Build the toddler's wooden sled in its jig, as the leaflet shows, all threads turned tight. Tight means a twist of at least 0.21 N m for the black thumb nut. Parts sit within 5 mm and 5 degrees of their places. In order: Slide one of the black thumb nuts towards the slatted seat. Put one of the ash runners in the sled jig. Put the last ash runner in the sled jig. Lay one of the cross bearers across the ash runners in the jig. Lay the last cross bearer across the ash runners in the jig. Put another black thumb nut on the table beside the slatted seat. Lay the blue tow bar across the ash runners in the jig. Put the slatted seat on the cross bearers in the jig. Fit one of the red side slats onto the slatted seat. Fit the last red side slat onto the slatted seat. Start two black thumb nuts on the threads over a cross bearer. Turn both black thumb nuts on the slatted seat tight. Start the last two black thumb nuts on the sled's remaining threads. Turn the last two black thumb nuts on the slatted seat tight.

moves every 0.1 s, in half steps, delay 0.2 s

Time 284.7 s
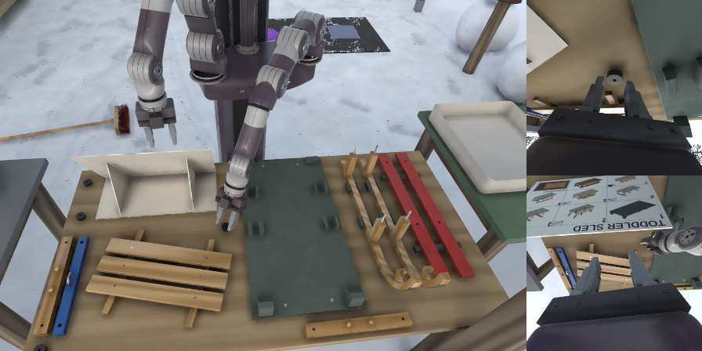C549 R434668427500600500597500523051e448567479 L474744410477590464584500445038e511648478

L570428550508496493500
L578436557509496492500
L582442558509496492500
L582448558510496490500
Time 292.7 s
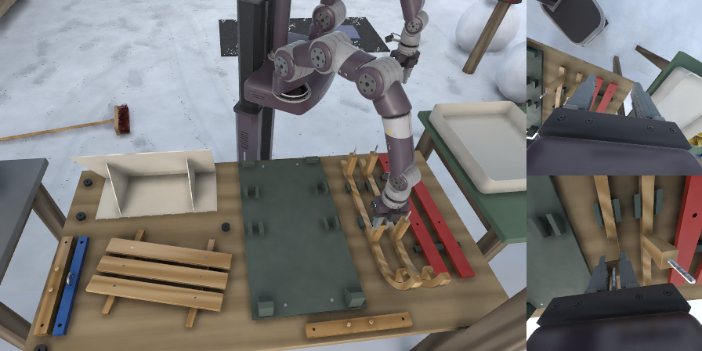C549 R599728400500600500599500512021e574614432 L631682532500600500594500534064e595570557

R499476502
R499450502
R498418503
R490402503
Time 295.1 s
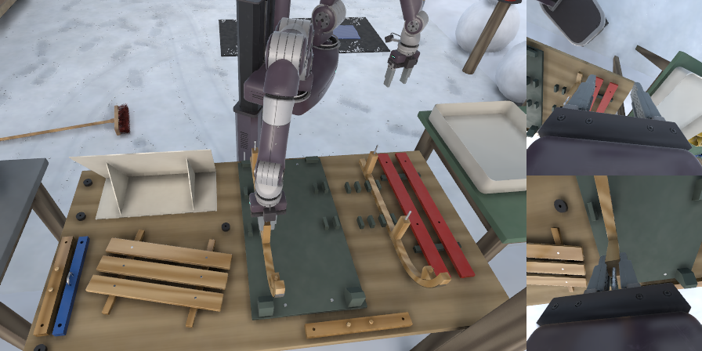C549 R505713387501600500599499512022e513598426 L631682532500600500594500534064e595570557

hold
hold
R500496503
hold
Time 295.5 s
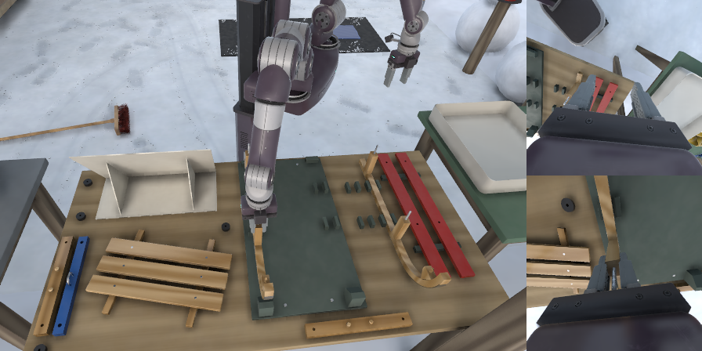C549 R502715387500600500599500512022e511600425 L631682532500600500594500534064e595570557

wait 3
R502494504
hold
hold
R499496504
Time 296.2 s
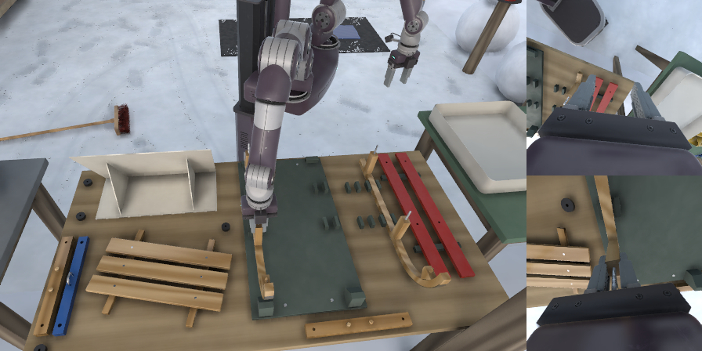C549 R503715387500600500599500512022e512600425 L631682532500600500594500534064e595570557

hold
R499498504
R500502503503500500500
R502506504
R502508504503502500500
R500508503
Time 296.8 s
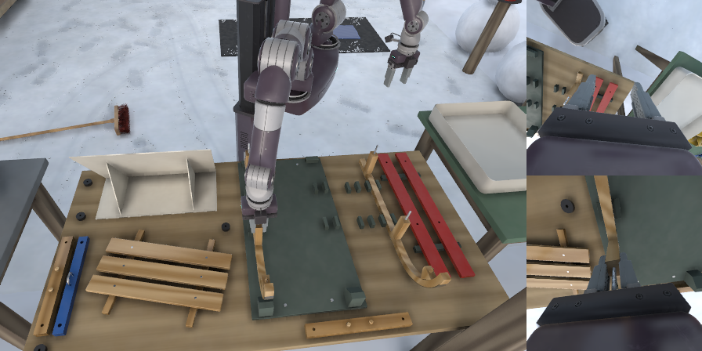C549 R503716387501600501599499512022e512601424 L631682532500600500594500534064e595570557

R500506503
R499506504
R499506504
R499508504
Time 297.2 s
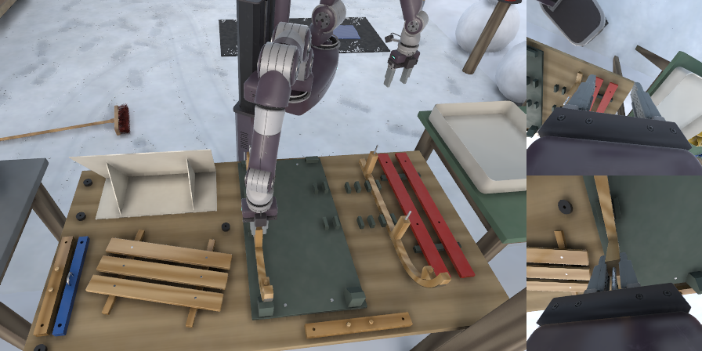C549 R503719388501600501599499511022e511603424 L631682532500600500594500534064e595570557

R499508504
R499508504
R499506504
R501506506
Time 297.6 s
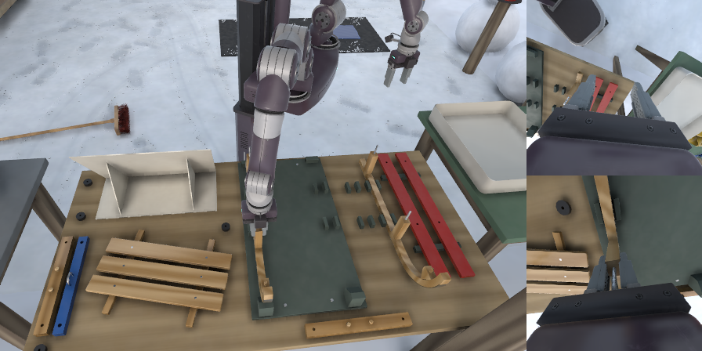C549 R503722388501600501599499511022e511605423 L631682532500600500594500534064e595570557

R501506506
R501506506
R499506504
R499504504
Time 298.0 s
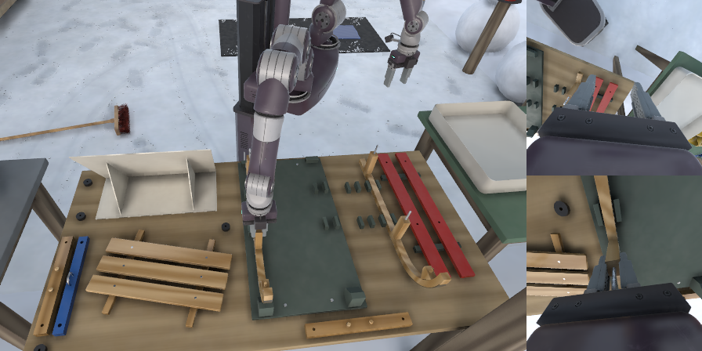C549 R503724388501600501599499511022e511606422 L631682532500600500594500534064e595570557

hold
hold
R500502503500500500522
hold
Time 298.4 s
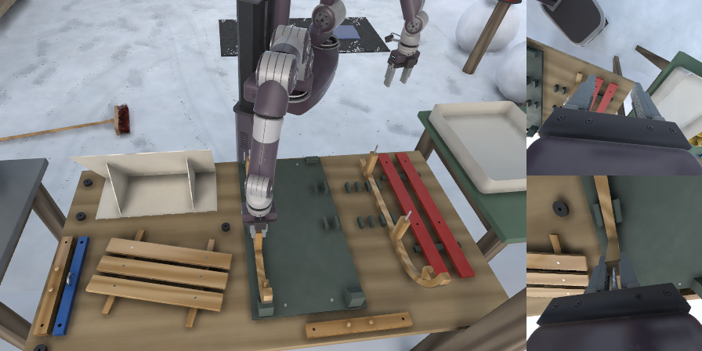C549 R503725389501600501599499511022e511607422 L631682532500600500594500534064e595570557

hold
hold
R500496503
R500476503
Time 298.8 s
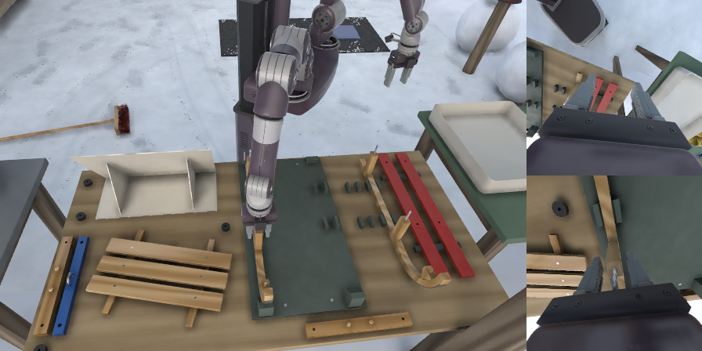C549 R503725389501600501599499511044e511607422 L631682532500600500594500534064e595570557

R500450503
R499420502
R502400504502500501506
R525410504
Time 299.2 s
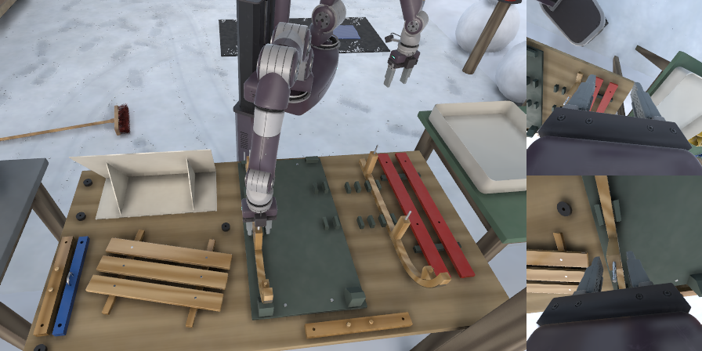C549 R503716389501600500599499511044e512600425 L631682532500600500594500534064e595570557

R556438506
R585468506
R603488508
R612496510498500499500
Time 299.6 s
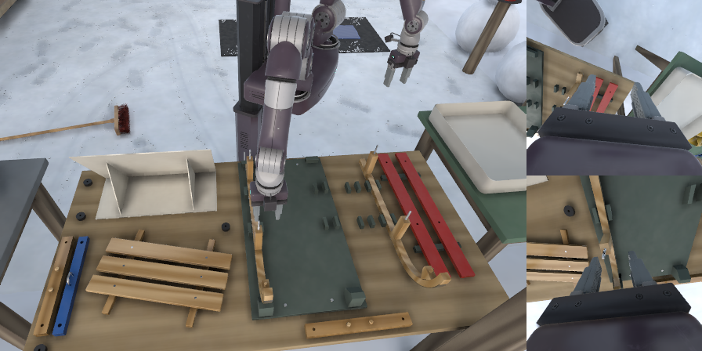C549 R511702390500600501599500511050e516590430 L631682532501600500594500534064e595570557

R617496511
R618494512
R619492511
R615492510
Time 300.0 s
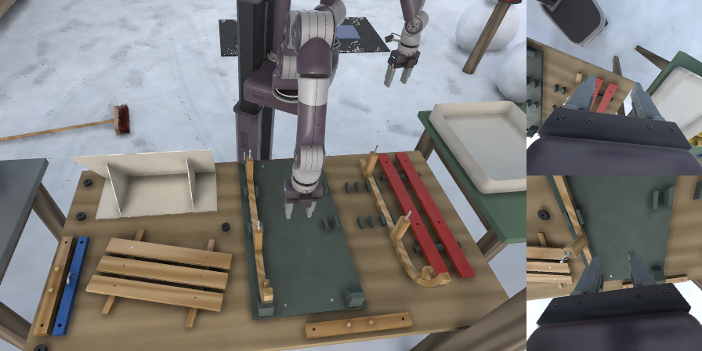C549 R537701392499600500599501511050e533587432 L631682532501600500594500534064e595570557

R615494510
R614494511
R617494514500498497500
R617494514
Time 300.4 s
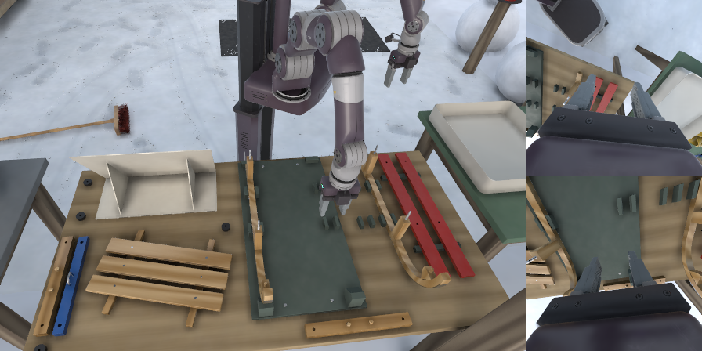C549 R558700393499600500599501511050e544588434 L631682532501600500594500534064e595570557

R614496514
R616498515
R616500518
R615502520
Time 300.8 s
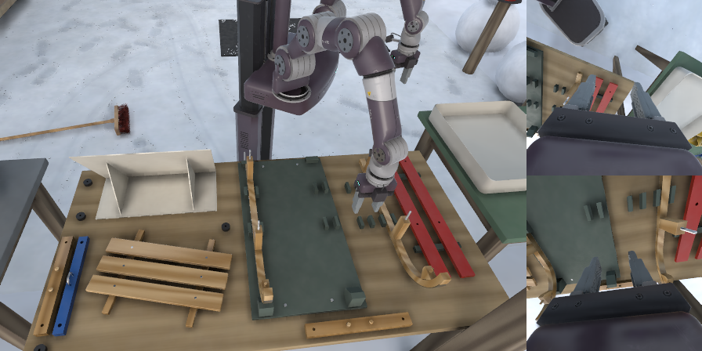C549 R586700396499600500599501512050e561592437 L631682532501600500594500534064e595570557

R615506523
R611516524
R605530522
R572552516
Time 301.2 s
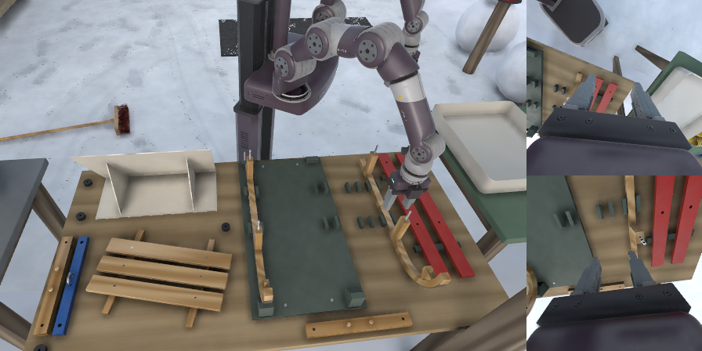C549 R609701400499600500599501512050e574599439 L631682532501600500594500534064e595570557

R538570510
R512562504
R502542504
R499520502
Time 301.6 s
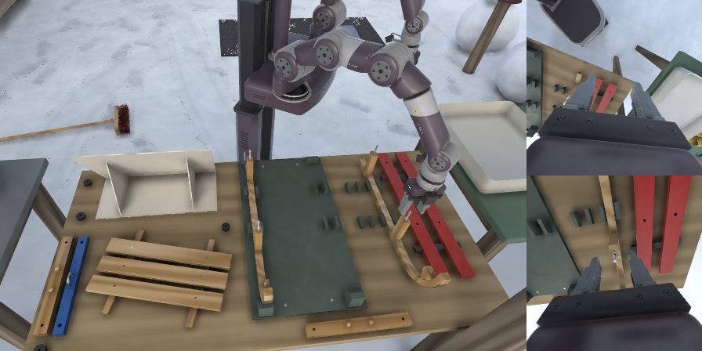C549 R620714402499600500599501512050e581611439 L632682532500600500594500534064e595570557

hold
hold
hold
R499514502
R497532500
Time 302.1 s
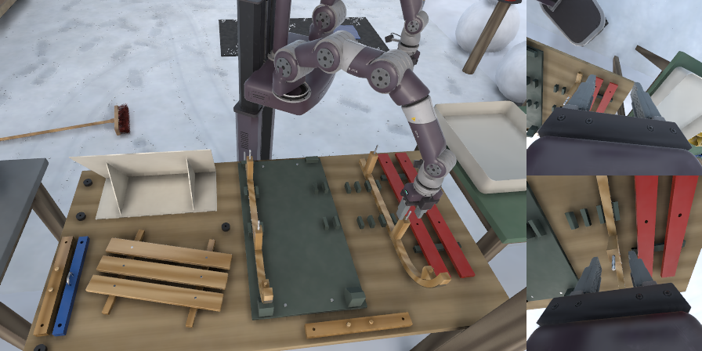C549 R620717402500600500599500512050e582613438 L631682532500600500594500534064e595570557

R497540500
R499540502
R499532502
R499522502
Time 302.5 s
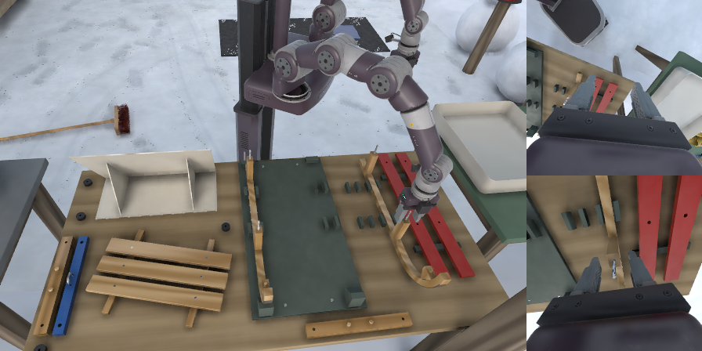C549 R619723402500600500599500512050e583620437 L631682532500600500594500534064e595570557

R498512503
hold
hold
R499496502500500500460
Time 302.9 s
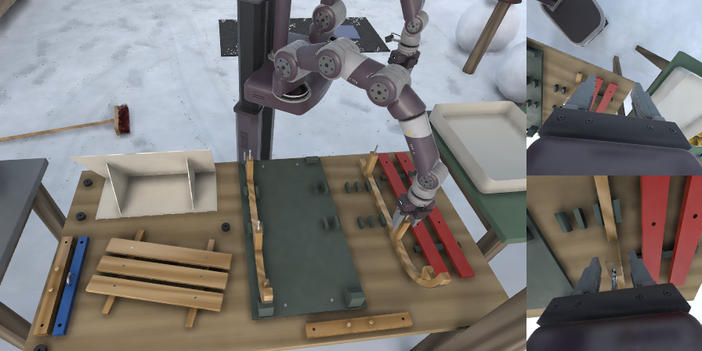C549 R619728402500600500599500512050e583622437 L631682532500600500594500534064e595570557

R499498502500500500460
R499498502500500500468
hold
R499498502
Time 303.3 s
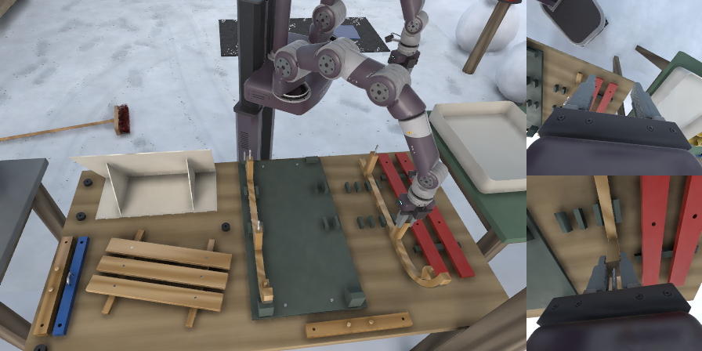C549 R619728402500600500599500512022e583622437 L631682532500600500594500534064e595570557

R499478502
R499452502
R499418502
R488400503
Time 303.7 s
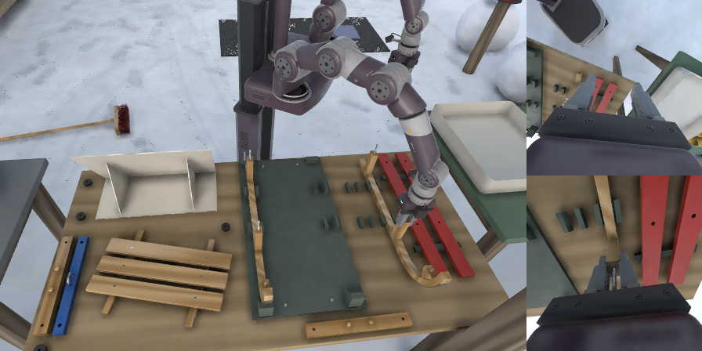C549 R619724402500600500599500512022e582618437 L632682532500600500594500534064e595570557

R458412498
R428440494
R406474489
R398498487
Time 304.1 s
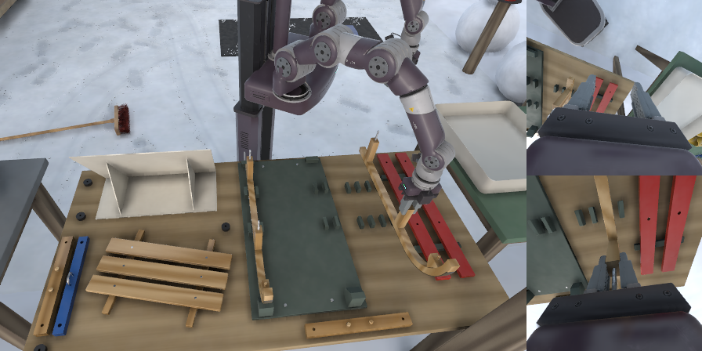C549 R611707401501600499599500512022e576603439 L631682532500600500594500534064e595570557

R393514489
R393516489
R395516491
R396514489
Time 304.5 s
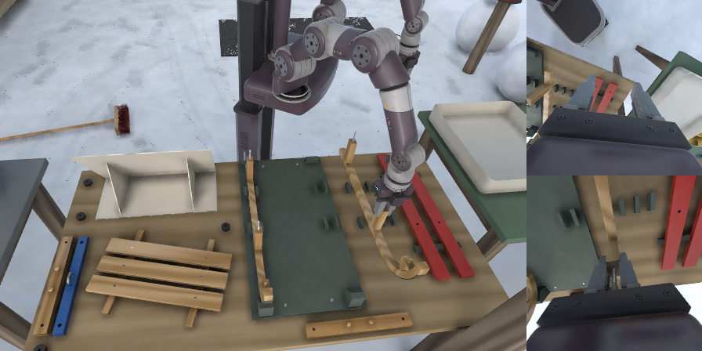C549 R590710398501600499599499513022e565598435 L631682532500600500594500534064e595570557

R405514491
R423514495
R450512499
R474510500
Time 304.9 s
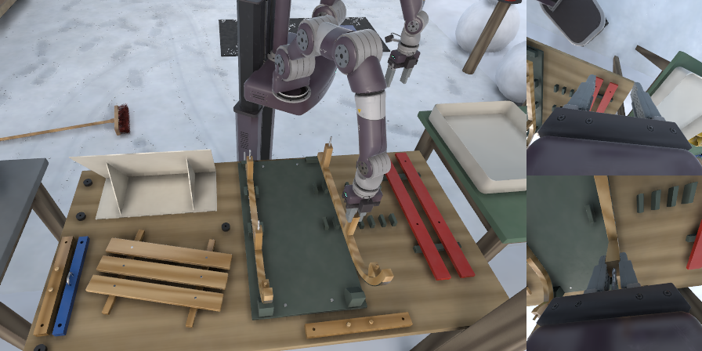C549 R571713396501600499599499512022e554598431 L631682532500600500594500534064e595570557

R489504501
hold
hold
hold
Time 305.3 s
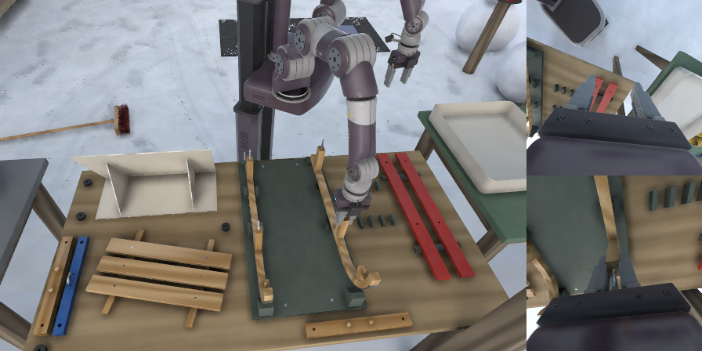C549 R567715395500600500599500512022e553599429 L631682532500600500594500534064e595570557

R500498503
R500502503503500500500
R499506504
R498508503
R498508503
R499506504e504506488 Le500502500
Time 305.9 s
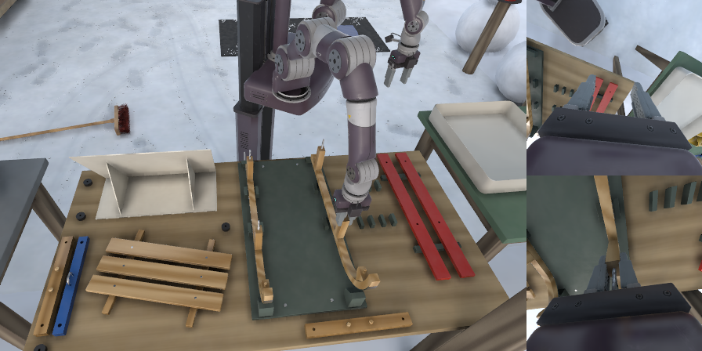C549 R567717395500600500599500512022e553600429 L631682532500600500594500534064e595570557

R499506504502502501500
R499508504
R499508504
R499506504
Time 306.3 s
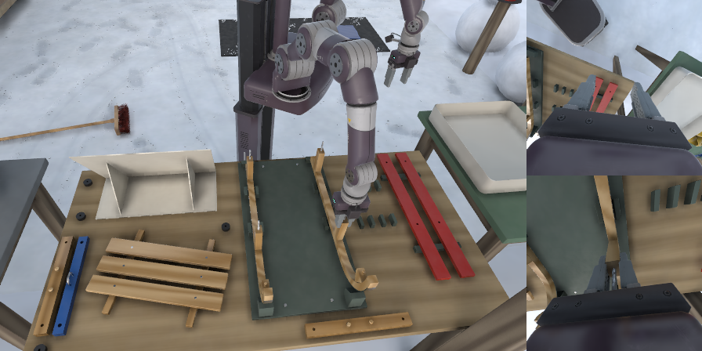C549 R567720395500600501599500511022e554602427 L631682532500600500594500534064e595570557

R499506504
R499506504
R498506506
R499506507
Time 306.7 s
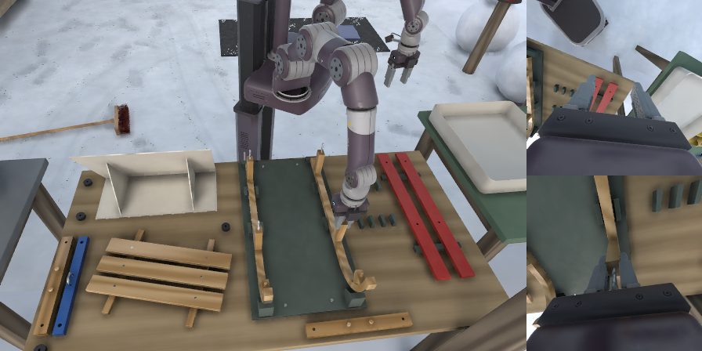C549 R567722396500600501599500511022e554604426 L631682532500600500594500534064e595570557

R499506507
R498504506
R499502504
hold
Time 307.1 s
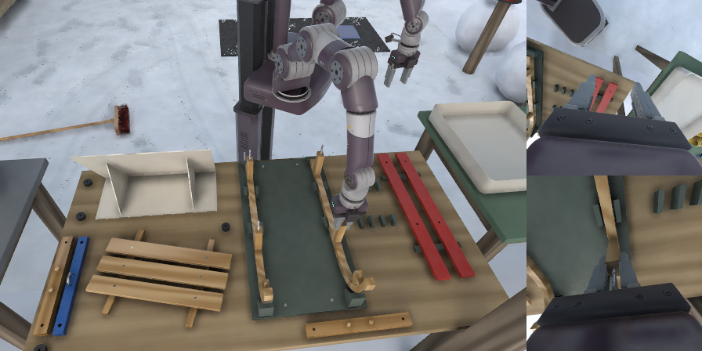C549 R567724396500600501599500511022e555605426 L631682532500600500594500534064e595570557

hold
hold
R499500502501500498522
hold
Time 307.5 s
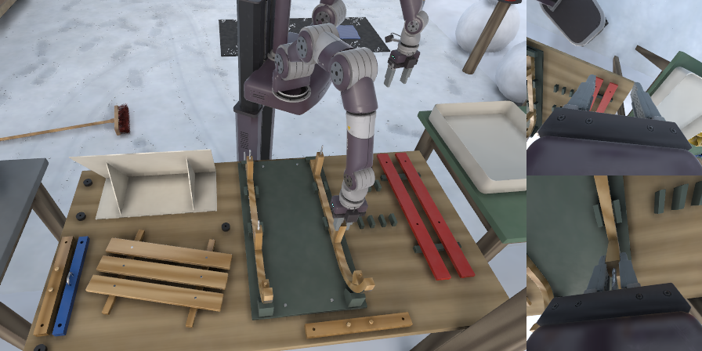C549 R567725396500600500599500511022e555605426 L631682532500600500594500534064e595570557

hold
hold
R499484504
R499458504
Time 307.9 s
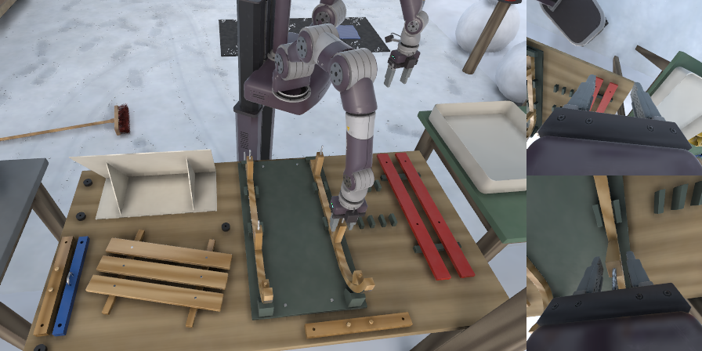C549 R567725396500600501599500511044e554606425 L631682532500600500594500534064e595570557

R497428500
R498406493
R496418473500486500512
R489458443500464500500
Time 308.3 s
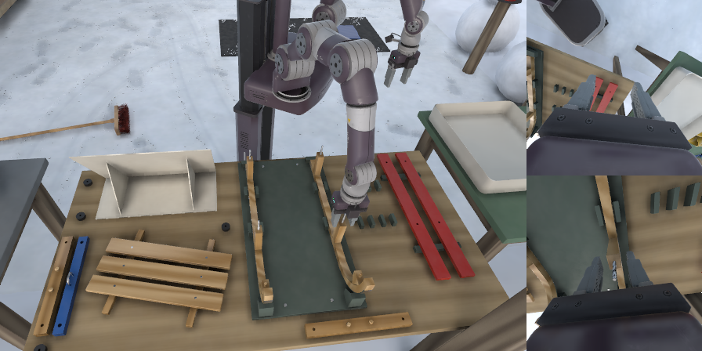C549 R567717396500600501599499511044e553599428 L631682532500600500594500534064e595570557

R477502426499448502500
R465530431499442502500
R452536441500440500500
R441530445498438499500
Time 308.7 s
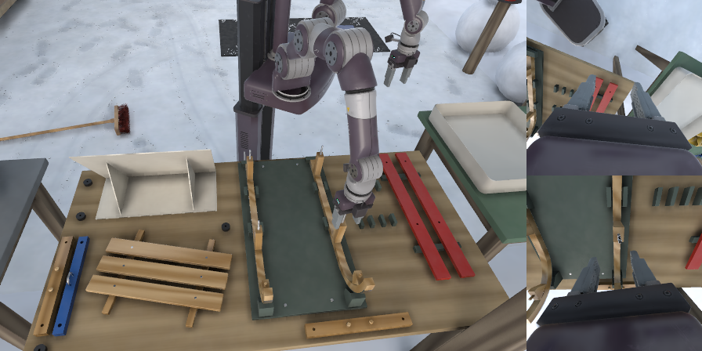C549 R565707386500600501594499533056e550597427 L631682533500600500594500534064e595570557

R439518449497444500500
R445506454497456500500
R462500467497472500500
R482500483
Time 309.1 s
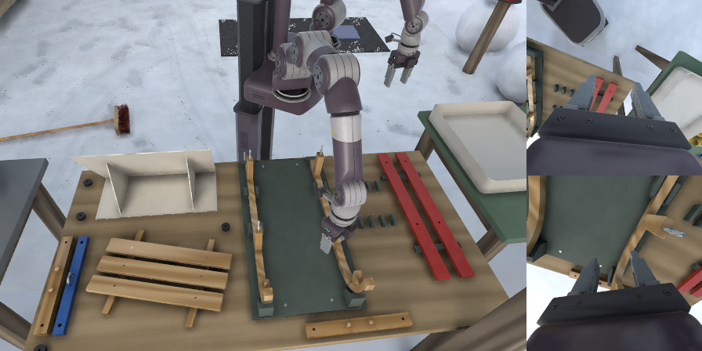C549 R553714372501600501569499572056e542608419 L631682532500600500594500534064e595570557

R496498499499496502500
hold
hold
R499498502
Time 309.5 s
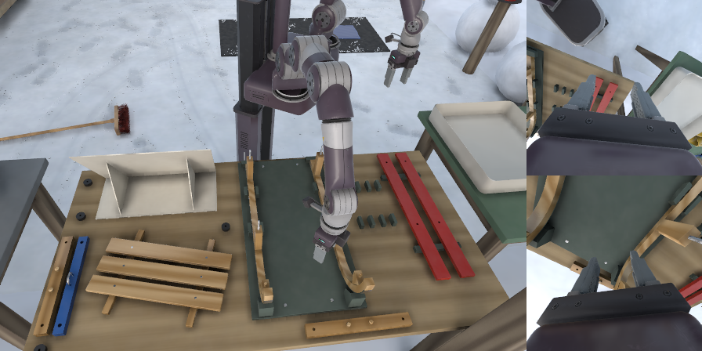C549 R549714369500600500562499579056e540609418 L631682532500600500594500534064e595570557

B500499500
B504492501
B509482502
B512476503
